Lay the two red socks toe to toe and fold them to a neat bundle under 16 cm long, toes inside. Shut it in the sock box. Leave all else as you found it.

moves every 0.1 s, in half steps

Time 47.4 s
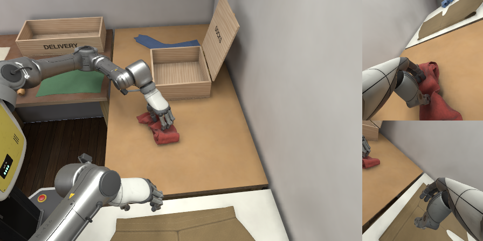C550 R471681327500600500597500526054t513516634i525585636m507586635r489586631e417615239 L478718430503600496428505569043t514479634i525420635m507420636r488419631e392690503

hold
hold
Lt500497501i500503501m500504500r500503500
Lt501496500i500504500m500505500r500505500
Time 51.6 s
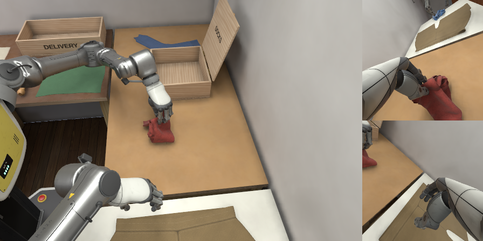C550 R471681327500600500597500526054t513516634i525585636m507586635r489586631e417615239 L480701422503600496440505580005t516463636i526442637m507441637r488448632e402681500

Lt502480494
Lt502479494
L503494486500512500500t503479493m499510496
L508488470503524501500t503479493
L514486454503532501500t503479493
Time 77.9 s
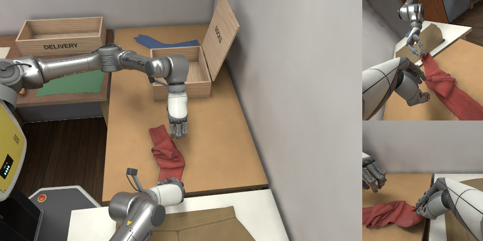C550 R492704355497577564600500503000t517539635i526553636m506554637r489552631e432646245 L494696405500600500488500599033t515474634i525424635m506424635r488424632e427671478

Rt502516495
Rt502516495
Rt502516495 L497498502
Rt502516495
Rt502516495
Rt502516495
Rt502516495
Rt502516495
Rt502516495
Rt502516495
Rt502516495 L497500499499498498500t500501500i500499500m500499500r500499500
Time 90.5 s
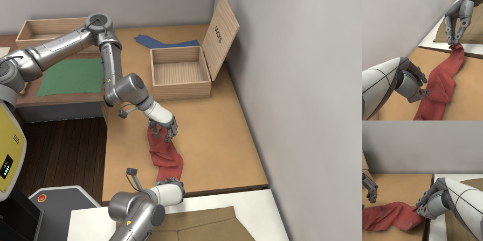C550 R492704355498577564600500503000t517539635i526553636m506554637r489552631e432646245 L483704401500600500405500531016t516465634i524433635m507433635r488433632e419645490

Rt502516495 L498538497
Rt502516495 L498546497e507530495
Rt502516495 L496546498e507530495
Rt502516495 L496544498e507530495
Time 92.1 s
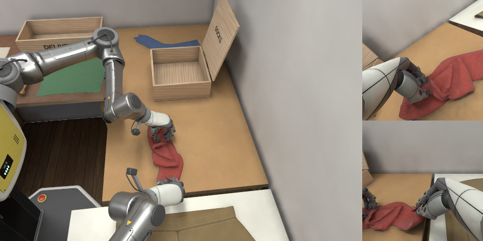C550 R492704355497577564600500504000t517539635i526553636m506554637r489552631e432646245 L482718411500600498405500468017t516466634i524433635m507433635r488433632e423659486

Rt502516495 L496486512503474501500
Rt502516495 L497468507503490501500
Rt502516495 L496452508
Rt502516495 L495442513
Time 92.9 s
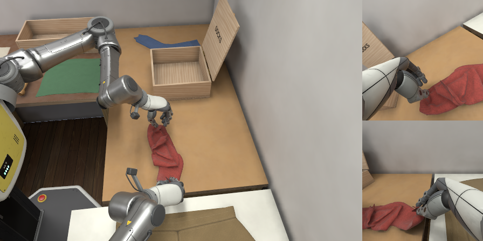C550 R492704355497577564600500504000t517539635i526553636m506554637r489552631e432646245 L480701417500600500408500460017t516466634i524433635m507433635r488433632e420648489

Rt502516495 L494484509
Rt502516495
Rt502516495 L498498501
Rt502516495
Rt502516495
Rt502516495
Rt502516495 Li500499500m500499500r500499500
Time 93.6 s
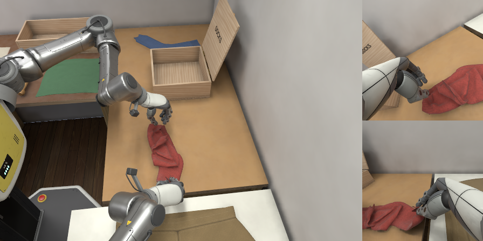C550 R492704355497577564600500504000t517539635i526553636m506554637r489552631e432646245 L480700418500600500408500460017t516466634i524433635m507433635r488433632e419647490

Rt502516495 L494492509500508500500t499504500i500496500m500495500r500495500
Rt502516495 L487484524500520500500t499507500i500492500m500492500r500492500
R497488509493498497500t502516495 L478474542500532500500t498510500i500490500m500490500r500490500
R497474524485492493500t502516495 L471468557500540500500t498511500i500489500m500489500r500489500
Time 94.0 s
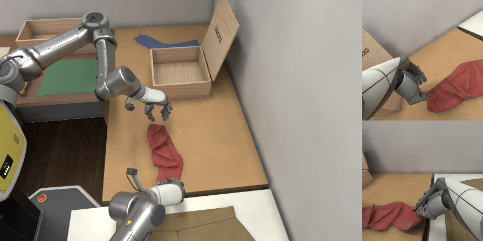C550 R492703355498578563600500504000t517539635i526553636m506554637r489552631e432645245 L478697423500600500404500473031t515473634i524426635m507426635r488425632e413645497

R498460540480488492500t502516495 L465466568497546499500t498511500i500489500m500489500r500489500
R499454552478488493500t502516495 L460466576497550499500t499508500
R498454560477490494500t502516495 L459470577498552501500
R494460565475490493500t502516495 L458476573500554500500
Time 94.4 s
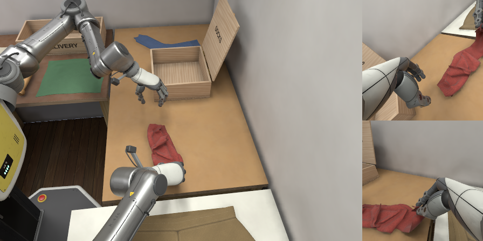C550 R492695365497587550599496513000t517539635i526553636m506554637r489552631e439638255 L470690438500600500400500509052t513483634i524415635m507415635r488415632e389638511

R493468568477488492500t502516495 L461482566500554500500
R490476570478488493500t502516495e536466580 L464486557498554501500
R488486571478488493500t502516495 L470490548498550501500
R485496573477488492500t502516495 L474492540500546500500
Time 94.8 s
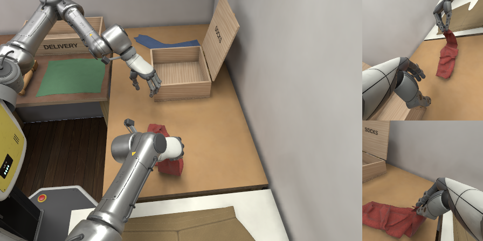C550 R491691379498594534597494522000t517539635i526553636m506554637r489552631e447630272 L463688450500600500411500546053t513484634i524415635m507415635r488414632e370631516

R483506570479490490500t502516495 L478494532500542500500
R482514569480490492500t502516495 L483494521498536501500
R479522565478488493500t502516495 L490494510498524501500
R479528565477488492500t502516495 L495496503
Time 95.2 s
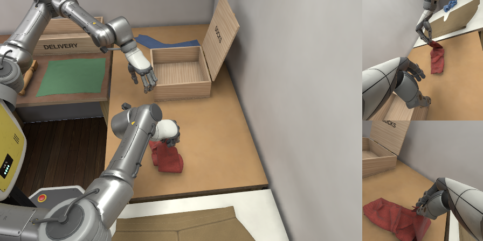C550 R487694394501598519595493531000t517539635i526553636m506554637r489552631e452628291 L460687455500600500426500567053t513484634i524415635m507415635r488414632e366629517

R479532561477490492500t502516495
R479536558480490492500t502516495
R479542554480488492500t502516495
R481548550478488493500t502516495
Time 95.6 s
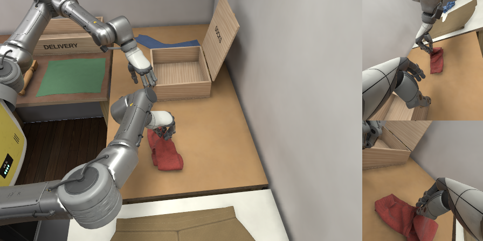C550 R484702406505600503591494540000t517539635i526553636m506554637r489552631e454629310 L459687456500600500427500568053t513484634i524415635m507415635r488414632e366629517

R482548541481490494500t502516495
R486546532488494494500t502516495
R489536522495496496500t502516495
R492526513t502516495
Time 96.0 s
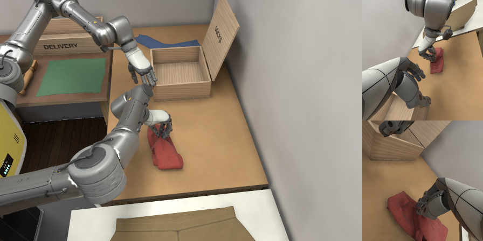C550 R481712414509599493589496546000t517539635i526553636m506554637r489552631e454633323 L460687456500600500426500568053t513484634i524415635m507415635r488414632e366629517

R496514505t501513496i498494498m500496497r500502500
Rt500502497i499505500m500507498r500509500
Rt499492499i501516501m500511498r500523502
Rt498489499i500521501m500516499r500517501
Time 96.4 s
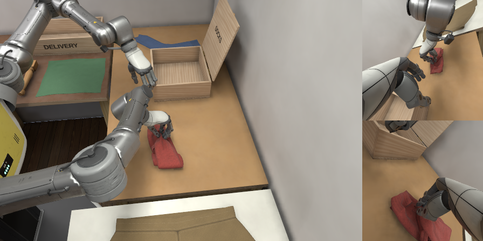C550 R481714414509599493589496546004t517538634i525558637m506560635r489561632e454634324 L460687456500600500427500568053t513484634i524415635m507415635r488414632e366629517

Rt498488500i499517498m500515500r500509499
Rt499494500i499508498m500509500r500504498
hold
Rr500503500
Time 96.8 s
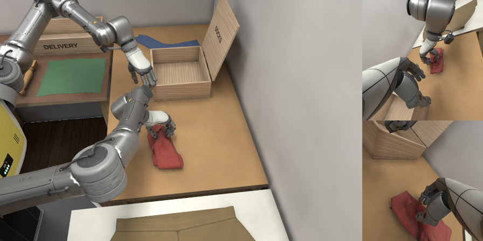C550 R481714415509599493589495546030t515527634i525574635m506574635r489573631e454634324 L460687456500600500426500568053t513484634i524415635m507415635r488414632e366629517

hold
R498496497 L499498496
hold
R498498497
L498498497
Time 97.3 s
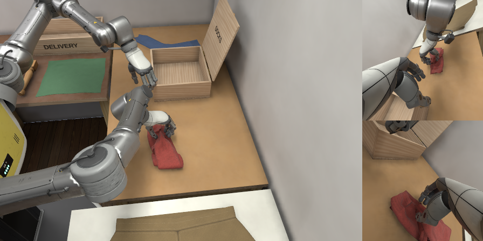C550 R481714414509599493589495546030t515527634i525574635m506574635r489574631e454634324 L460687455500600500426500568053t513484634i524415635m507415635r488414632e366629517

R498498497
R498494497t500498500i500502500m500502500r500502500
R498476497
R500456493
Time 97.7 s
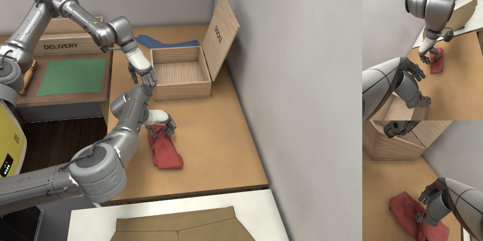C550 R481711414509599493589495546033t514526634i525575635m506575635r489576631e454633323 L460687455500600500426500568053t513484634i524415635m507415635r488414632e366629517

R500436478
R501428456t500498500i500502500m500503500r500503500 L501498494500502500500t501496500i500502500m500502500r500503500
R504434429504502502500t499494500i500506500m500506500r500506500 L509498484502510499500t501494500i500505500m500505500r500506500e525500495
R507450405508506504500t499491500i500509500m500509500r500509500 L519500472502518499500t501494500
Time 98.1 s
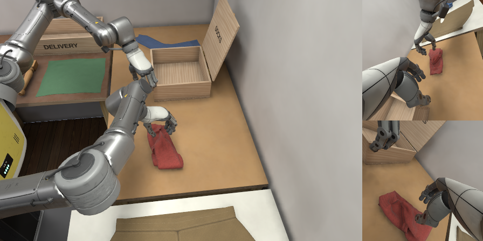C550 R481698403508600495589495545041t514522634i525580635m506580635r489580631e453624313 L461687454500600500430500571046t514480634i524418635m507418635r488419632e368629516

R510462391515508507500m500507500r500507500 L533504456500520500500t501495500i500505500m500505500r500506500
R509468389518510509500 L543508446500520500500i500505500m500504500
R507474388518510509500r500502500 L547510438500520500500t500496499i500502499m500501500
R506478386518510509500t500499500 L548512435500520500500t500499500i500501500m500501500
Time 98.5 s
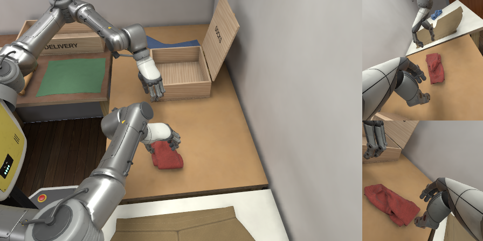C550 R483691381504600507592494538052t513516634i525585635m506585635r489586631e449622286 L471690442499600500441500581037t514475634i524423635m507422635r488423632e382633513

R506486386520512511500 L545514435502520499500t500499500i500501500
R506494386521512510500e450516379 L543516436501520497500t500494499i500504500m500502500
R505502385521510510500 L539520441501520497500t500499500i501500500m500500501
R503506388518510509500 L533522446499520498500t500502500i500499500m500501500e565522464
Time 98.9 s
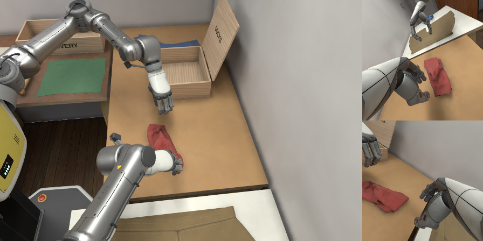C550 R485691357498597523595495529053t513516634i525585635m506585635r489586631e438625259 L480694429500600500454500589033t515472634i525424635m507423636r488423632e399639506

R504506400518510509500 L526520453500520500500
R503506413520510508500 L518518463502520499500
R502506428521512510500 L512514475501520497500
R501502441521512510500 L507508483499518498500
